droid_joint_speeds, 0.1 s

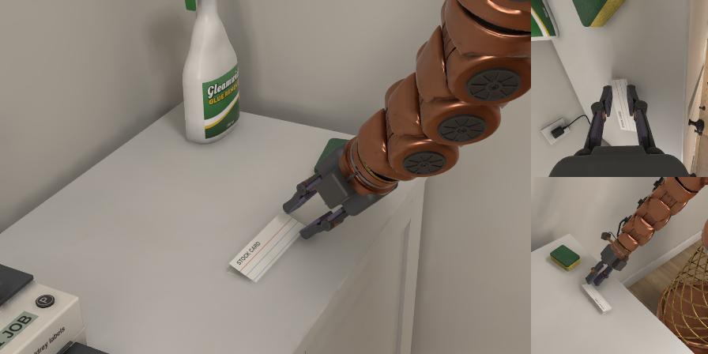R joints -24 12 -16 31 -24 -9 139, 587 312 832, 58 34 -74, -64 -37 -67, 24. Torso joints 550. Camera -253 618 1397, 83 -25 -50, -30 -95 -2

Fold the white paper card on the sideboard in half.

[-0.04, -0.02, -0.01, 0.04, 0.03, -0.03, 0.00, 0.75, 0.000]
